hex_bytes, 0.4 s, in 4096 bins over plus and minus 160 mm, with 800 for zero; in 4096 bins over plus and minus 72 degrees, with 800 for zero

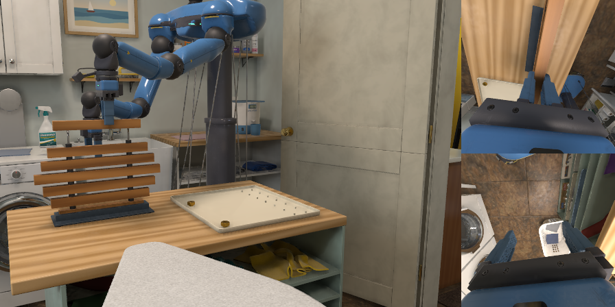R -570 278 1722, 0 100 0, 62 0 -79, 94. L -379 105 1295, -1 100 -1, -48 0 88, 17. Base. Camera 1245, 0 16 99, 100 0 0

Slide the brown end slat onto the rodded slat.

8008008008008008000008057FD831800800800FFF800800800
